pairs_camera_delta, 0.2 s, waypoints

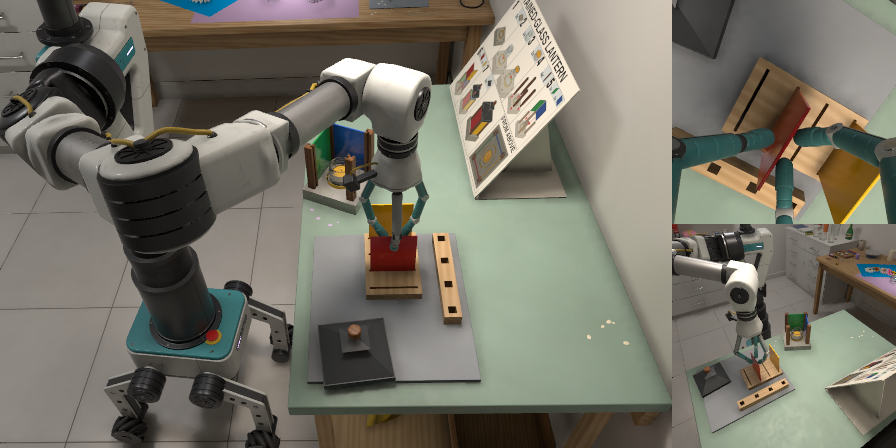R 101 25 1003, 5 69 72, 1 -73 69, 20, tips 0 -16 199, 14 8 199, -14 9 199. Base. Camera 1705, -4 -69 -72

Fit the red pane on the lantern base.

position x=+0 y=+0 z=+0 grip=-5 thumb thumb_x=+0 thumb_y=+4 thumb_z=+0 index index_x=-4 index_y=-3 index_z=+0 middle middle_x=+4 middle_y=-2 middle_z=+0 | base forward=+0 left=+0 turn_left=+0.0
